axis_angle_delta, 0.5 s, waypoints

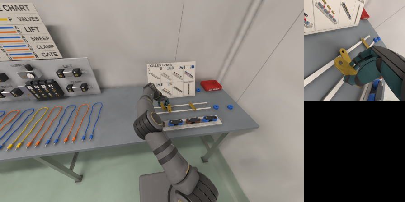R 599 -16 71, 0 0 -100, 20 -98 0, 24, tips 12 18 105, 18 54 106, 3 54 106. Base. Head -8 43. Camera 22 148 669, 72 -10 -68, -14 -99 0

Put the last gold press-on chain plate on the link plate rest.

position: 1.2 0.0 -5.4; rotation: 0.06 0.00 -1.00 5.3; gripper: 0.8; thumb: 0.0 1.6 -0.4; index: 0.0 -0.8 -0.2; middle: 0.0 -0.8 -0.3
base: 0.0 0.0 0.0
